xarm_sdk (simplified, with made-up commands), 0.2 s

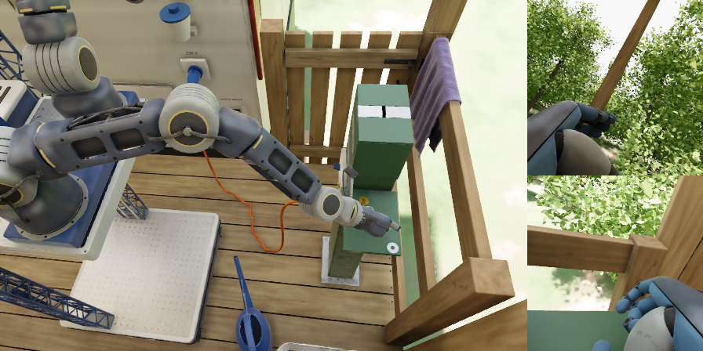R 937 -21 933, 31 48 -82, 85 -52 1, 23, tips 13 15 91, 13 64 91, 5 37 62, -8 34 55. L 455 417 1320, 77 -64 6, -56 -71 -43, 81, tips 13 10 103, 18 -89 104, 3 -89 105, -11 -90 102. Camera 768 -418 1757, -14 51 -85, 99 12 -9
right.set_servo_cartesian([936.9, -21.5, 933.4, 179.1, -35.0, 59.1])
right.set_gripper_position(243)
right.move_thumb(12.7, 14.6, 90.6)
right.move_index(13.5, 63.8, 91.4)
right.move_middle(5.3, 36.7, 62.4)
right.move_ring(-8.5, 33.6, 55.5)
left.set_servo_cartesian([455.1, 416.7, 1320.1, -82.1, -64.0, -136.8])
left.set_gripper_position(850)
left.move_thumb(12.6, 10.3, 103.3)
left.move_index(17.8, -89.0, 104.3)
left.move_middle(3.3, -89.5, 105.3)
left.move_ring(-10.6, -90.1, 102.1)

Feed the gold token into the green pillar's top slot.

right.set_servo_cartesian([894.8, -25.5, 946.3, 179.8, -34.9, 65.3])
right.set_gripper_position(248)
right.move_thumb(12.7, 14.6, 90.5)
right.move_index(13.8, 64.1, 90.9)
right.move_middle(5.3, 36.7, 62.5)
right.move_ring(-8.5, 33.6, 55.6)
left.set_servo_cartesian([455.5, 416.5, 1320.1, -82.1, -64.0, -136.8])
